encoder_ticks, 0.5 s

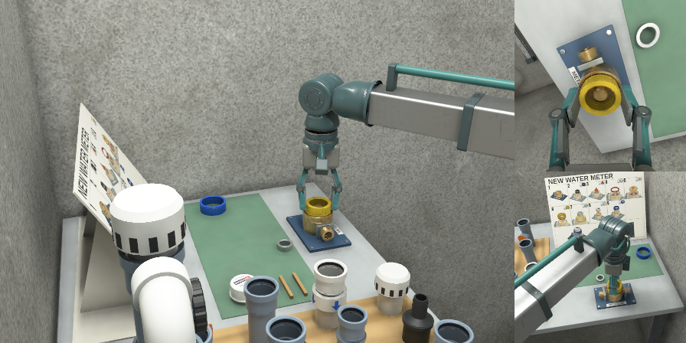R joints 49 91 133 141 0 -91 -120, 534 -551 70, 0 0 -100, 95 -32 0, 51. Torso joints 592. Camera 924 369 594, -25 -87 -42, -96 28 -1
2602,3088,133,141,2049,1008,680,51,592

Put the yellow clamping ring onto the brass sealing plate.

2602,3087,133,141,2049,1010,1467,47,592
